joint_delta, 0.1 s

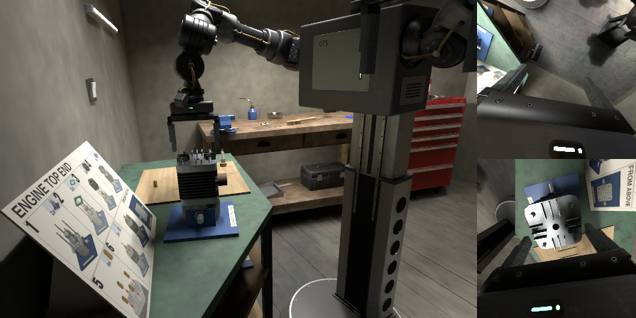R joints 109 9 -117 86 -68 20 -79, 571 -104 235, 0 0 -100, 90 -43 0, 105. L joints -31 140 36 101 -74 39 136, 485 408 427, 0 0 -100, 0 100 0, 110. Torso joints 852. Base. Camera 848 605 425, -48 -83 -30, -86 51 -4

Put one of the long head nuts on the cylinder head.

R524556499545489503482466 L499502501499500501501500 B500500500
